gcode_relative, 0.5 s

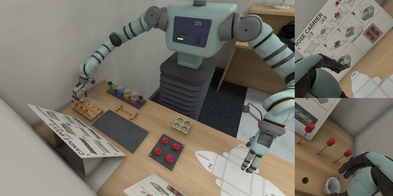R 510 -532 867, 0 0 -100, 93 -37 0, 39, tips 13 14 104, 20 65 105, 5 66 105. L 450 400 982, 0 0 -100, -100 0 0, 81, tips 13 10 103, 18 -89 104, 3 -89 105. Base. Camera 813 236 1467, -60 -43 -67, -56 83 -3

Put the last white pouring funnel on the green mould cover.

T1 G91 G1 X0.0 Y-0.5 Z-25.8 A0.0 B0.0 C0.0 S39.6
